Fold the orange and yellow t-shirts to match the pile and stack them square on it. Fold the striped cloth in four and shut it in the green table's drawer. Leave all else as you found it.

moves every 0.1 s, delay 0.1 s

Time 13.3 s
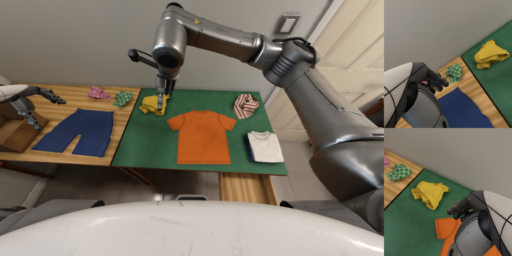C555 R463590345467590471502531595104t509490633i525612635m507613635r489613631e565551338 L366589327500600500500500400104t509510633i525388635m506387635r489387631e347581227 E500556

R464486458452520537500e510556488
R468474465444524538500e511563483
R475460481436528539500e512567477
R485450499429529538500e512567472
R498442513427526537500e511559471
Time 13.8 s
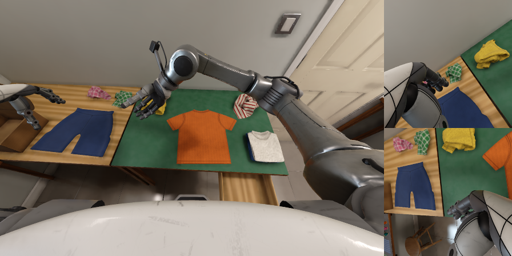C555 R443577326414510449489592537104t509490633i525612635m506613635r489613631e570578332 L366588327500600500500500400104t509510633i525388635m506387635r489387631e347581227 E500556

R509439522430521535500e509547473
R518446532432517532500e508539475
R525461545430516530500e506535476
R529483556428516526500e505535475
R529505557429515521500e505529477
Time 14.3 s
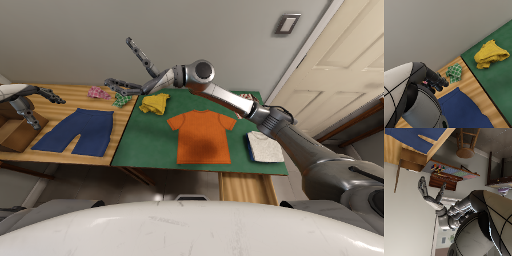C555 R447547343425439525437555445104t509490633i525612635m506613635r489613631e575598320 L366588327500600500500500400104t509510633i525388635m506387635r489387631e346581227 E500556

R522523545433512515500
R514542529436510508500e506514488
R508557514438508502500e506510491
R505572499440506496500e507507492
R505580484443505491500e508504493
